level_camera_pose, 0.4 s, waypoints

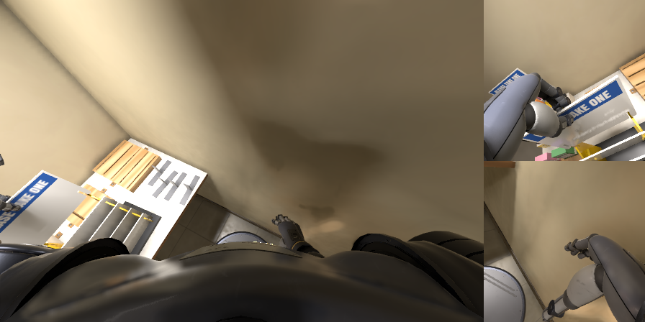R 141 686 59, -11 99 -6, -9 5 99, 96, tips 15 -12 123, 21 106 124, 4 106 125, -13 107 122, -28 104 102. L -572 401 103, -11 99 4, 93 12 -36, 0, tips 14 -39 124, 23 -53 125, 5 -53 124, -10 -43 56, -22 -42 51. Base. Camera 1585, 0 87 50, 100 0 0
R535672265489599494491505599096t500500500i500500500m500500500r500500500l500500500 L357600276489599504593512464000t500500500i500500500m500500500r500500500l500500500 B500500500

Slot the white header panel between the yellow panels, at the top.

L357607276487599505594514468000t503481492i499508497m500508497r500500499l501501501
